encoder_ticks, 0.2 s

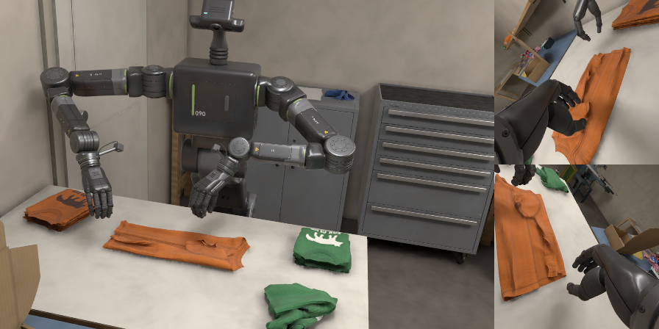R joints 84 75 -108 118 68 -28 11, 408 -261 867, 5 5 -100, 76 64 7, 32, tips 15 23 124, 21 71 125, 4 70 125, -12 71 121, -27 73 109. L joints 64 43 -91 133 29 -62 55, 335 34 872, 6 -5 -100, -72 69 -8, 33, tips 15 -23 125, 21 -71 125, 4 -71 125, -13 -72 122, -27 -73 110. Torso joints 310. Base. Camera 1698 307 1590, -92 -10 -37, -13 99 7
3002,2902,818,3389,2818,1731,2176,32,15,23,124,21,71,125,4,70,125,-12,71,121,-27,73,109,2781,2533,1008,3559,2374,1337,2676,33,15,-23,125,21,-71,125,4,-71,125,-13,-72,122,-27,-73,110,310,0,0,2048

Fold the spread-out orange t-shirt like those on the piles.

3039,2875,785,3333,3026,1737,1924,33,15,23,124,21,70,126,4,70,125,-12,71,121,-27,73,109,2810,2484,992,3514,2440,1387,2592,33,15,-22,124,21,-70,125,4,-71,125,-13,-71,122,-27,-73,110,309,0,0,2048
